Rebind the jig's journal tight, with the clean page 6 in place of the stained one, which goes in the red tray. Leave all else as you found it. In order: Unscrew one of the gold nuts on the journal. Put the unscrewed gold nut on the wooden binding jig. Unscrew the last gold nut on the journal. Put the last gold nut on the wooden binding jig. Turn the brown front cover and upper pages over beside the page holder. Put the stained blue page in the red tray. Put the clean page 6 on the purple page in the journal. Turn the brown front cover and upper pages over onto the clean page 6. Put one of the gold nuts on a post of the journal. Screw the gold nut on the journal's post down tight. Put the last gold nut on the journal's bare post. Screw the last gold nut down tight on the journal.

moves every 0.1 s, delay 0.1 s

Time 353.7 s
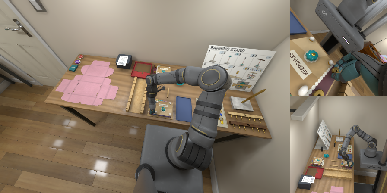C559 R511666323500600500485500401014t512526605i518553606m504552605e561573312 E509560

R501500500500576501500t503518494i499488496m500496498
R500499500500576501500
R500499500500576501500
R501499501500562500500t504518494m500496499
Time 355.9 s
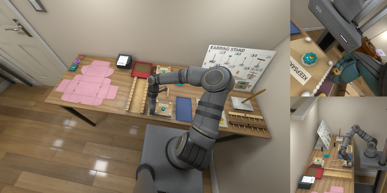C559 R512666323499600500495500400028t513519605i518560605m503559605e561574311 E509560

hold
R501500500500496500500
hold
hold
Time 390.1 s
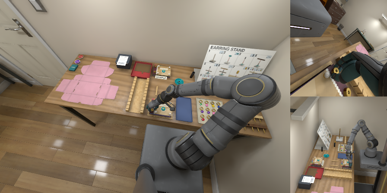C559 R511666323500600500400500493013t511526604i519552606m503551605e577563292 E509560

Rt505515495i498487495
hold
R501500500500499500500t504511497i498490497m500497499
R501499500500497500500t501504499i500497499m500499500
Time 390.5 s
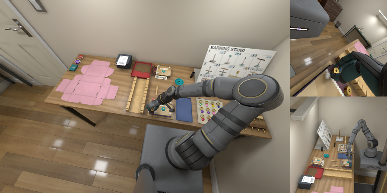C559 R511666323500600500400500494013t512525604i519552606m503551605e577562291 E509560

R500499500500491500500t499500500i501500500m500501500
R500499500500471500500t499499500i501501500m500501500
R500500500500449500500t499498500i500501500m500502500e489516530
R500500501500433500500t499498500i500502500m500503500
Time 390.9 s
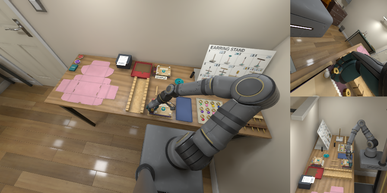C559 R511666323500600500403500476016t512523605i520553606m503552605e577563293 E509560

R500500501500427500500t500495500i500507500m500506500
R501500500500426500500i499507499m500506500
R501500500500426499500t501497500i499504499
R501500500500426499500t501500500i499501499
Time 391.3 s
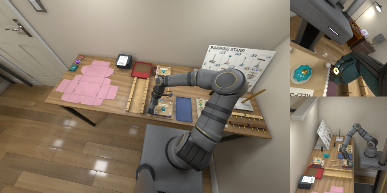C559 R511666323499600500454500411027t512519605i519559606m503558605e570572306 E509560

R500499501500430499500i499500500
R500499500500450499500m501500500
R500499500500473499500
hold
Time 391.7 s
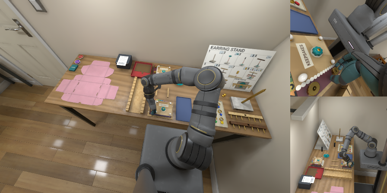C559 R511666323500600500527500404027t512519605i518560606m504559605e558576314 E509560

hold
hold
Rt500503500i500496500m500497500
Rt500505500i500494500m500495500
Rt500505500i500494500
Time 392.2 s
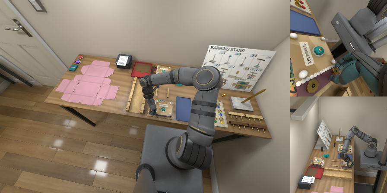C559 R511666323500600500529500404024t512521605i518558606m504558605e557576315 E509560

Rt500505500i500493500m500495500
Rt500504500m500495500
Rt500499500i500499499m500495500
Rt500499500m500497500
